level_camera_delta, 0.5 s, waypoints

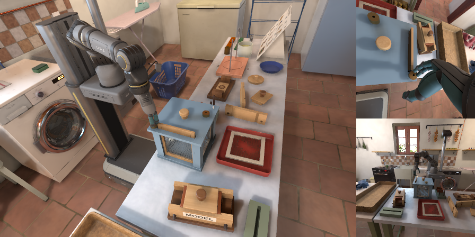R -141 434 510, -18 87 46, 32 50 -81, 55, tips 13 8 105, 21 76 105, 5 75 106. Base. Camera 659, -7 67 74, 100 10 0

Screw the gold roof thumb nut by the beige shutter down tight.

R508523482447501479496t500500500i500495500m500496499 B500500500
